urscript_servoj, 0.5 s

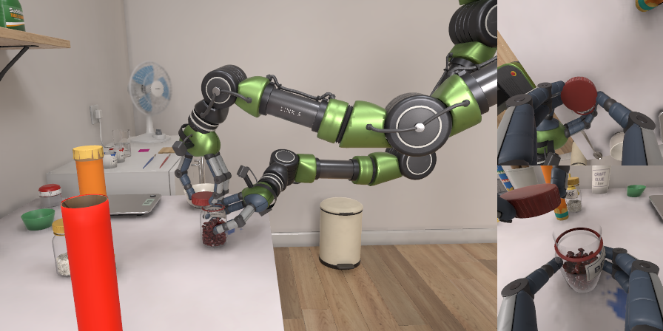R joints -7 21 74 65 -60 34, 760 -23 790, 85 31 -43, 34 -94 0, 53, tips 0 -34 145, 12 36 147, -12 36 146. L joints -14 52 55 10 -70 166, 778 25 874, -2 0 -100, 88 -48 -2, 43, tips 0 30 145, 12 -30 147, -12 -30 147. Torso joints 488. Camera 674 798 1117, 1 -97 -23, -100 0 -2
servoj([-0.1212, 0.3711, 1.2858, 1.1325, -1.0454, 0.5990]) # right
rq_move(147) # right
set_thumb([0.000, -0.034, 0.145]) # right
set_index([0.012, 0.036, 0.147]) # right
set_middle([-0.012, 0.036, 0.146]) # right
servoj([-0.2499, 0.9159, 0.9666, 0.1716, -1.2226, 2.8919]) # left
rq_move(169) # left
set_thumb([0.000, 0.030, 0.145]) # left
set_index([0.012, -0.030, 0.147]) # left
set_middle([-0.012, -0.030, 0.147]) # left
set_torso([0.488])

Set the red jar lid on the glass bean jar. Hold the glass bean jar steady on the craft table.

servoj([-0.1209, 0.3711, 1.2851, 1.1335, -1.0452, 0.5980]) # right
rq_move(178) # right
set_thumb([0.000, -0.006, 0.136]) # right
set_index([0.012, 0.012, 0.141]) # right
set_middle([-0.012, 0.011, 0.141]) # right
servoj([-0.3266, 0.9041, 0.9743, 0.1165, -1.1912, 2.9729]) # left
rq_move(199) # left
set_thumb([0.000, 0.004, 0.135]) # left
set_index([0.012, -0.006, 0.140]) # left
set_middle([-0.012, -0.006, 0.140]) # left
